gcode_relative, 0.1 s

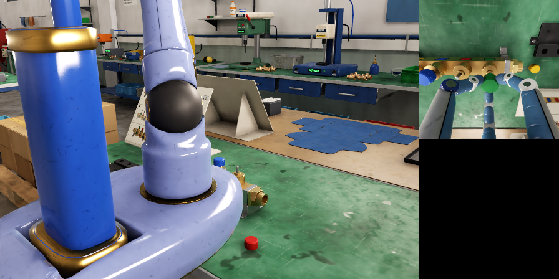R 344 284 147, 0 0 -100, 51 86 0, 25, tips 0 -19 146, 19 11 145, -17 10 146. Base. Camera -403 -548 506, 68 67 -30, 69 -72 -3

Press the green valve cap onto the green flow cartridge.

G91 G1 X-0.2 Y-0.4 Z-2.2 A0.0 B0.0 C0.0 S10.0
